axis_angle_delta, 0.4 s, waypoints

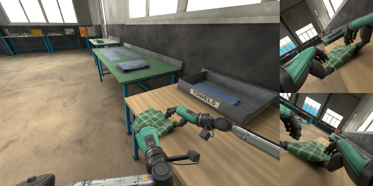R 579 -152 29, 29 47 -83, 68 51 53, 31, tips 14 24 125, 21 69 125, 4 70 125, -13 67 121, -28 69 109. L 488 -44 30, 56 -2 -83, -79 -30 -53, 29, tips 15 -25 124, 21 -69 125, 4 -68 125, -12 -67 122, -28 -70 109. Base. Head 0 20. Camera 187 0 445, 85 0 -53, 0 -100 0

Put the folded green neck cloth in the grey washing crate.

right position: -0.1 0.0 0.1; gripper: 3.0; thumb: 0.0 0.0 0.0; index: 0.0 0.0 0.0; middle: 0.0 0.0 0.0; ring: 0.0 0.2 0.0; little: 0.0 0.2 0.0
left position: -0.1 0.0 0.1; rotation: 1.00 0.00 0.03 0.4; gripper: 3.0; thumb: 0.0 0.1 0.0; index: 0.0 -0.1 0.0; middle: 0.0 -0.1 0.0; ring: 0.0 -0.2 0.0; little: 0.0 -0.1 0.0
base: 0.0 0.0 0.0
head: 0.0 0.1
